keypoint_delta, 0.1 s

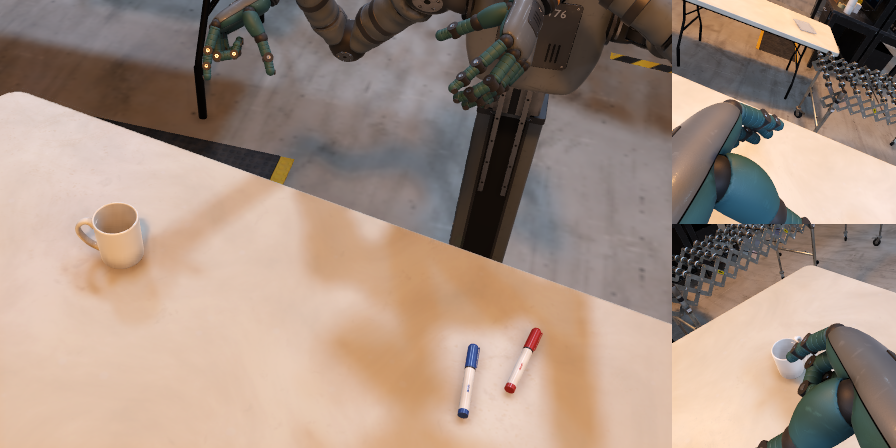R -128 809 1117, 13 68 -72, -99 2 -16, 63, tips 15 -7 124, 15 99 125, 6 44 74, -10 40 67, -21 39 60. L 181 622 897, -83 56 -5, -8 -4 100, 96, tips 15 12 123, 21 -106 124, 4 -106 125, -13 -107 122, -28 -104 102. Camera 1120, 3 72 69, 100 -4 0

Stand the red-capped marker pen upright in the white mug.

R507509466485509508519500503t500513500i500487500m500500500r500500500l500500499 L500500500500500499500500499
